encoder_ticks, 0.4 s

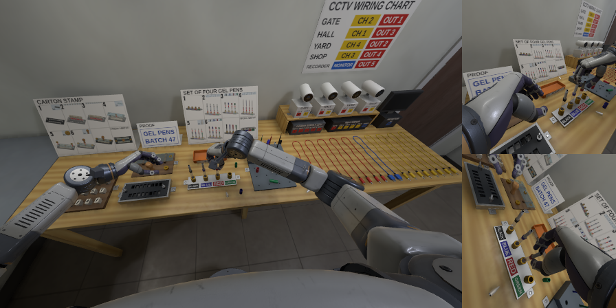R joints 48 25 -60 103 38 -69 24, 539 5 120, 3 2 -100, 76 64 4, 21, tips 15 29 124, 24 65 125, 6 65 125, -10 40 66, -21 39 59. L joints 15 60 -26 99 118 -35 -19, 532 241 154, 3 -73 -68, -92 25 -30, 24, tips 15 -27 124, 21 -66 126, 4 -66 126, -12 -67 122, -27 -69 109. Torso joints 726. Base. Head -7 49. Camera 128 -9 655, 66 -8 -75, -12 -99 0
2589,2329,1360,3225,2482,1262,2326,21,15,29,124,24,65,125,6,65,125,-10,40,66,-21,39,59,2213,2731,1747,3172,3389,1653,1827,24,15,-27,124,21,-66,126,4,-66,126,-12,-67,122,-27,-69,109,726,0,0,2048,1970,2602

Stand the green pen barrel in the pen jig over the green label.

2628,2327,1383,3254,2518,1206,2334,21,15,28,124,24,65,125,6,65,125,-10,40,66,-21,40,59,2213,2731,1748,3172,3389,1653,1826,24,15,-27,124,21,-66,126,4,-66,125,-12,-67,122,-27,-69,109,726,0,0,2048,1971,2602
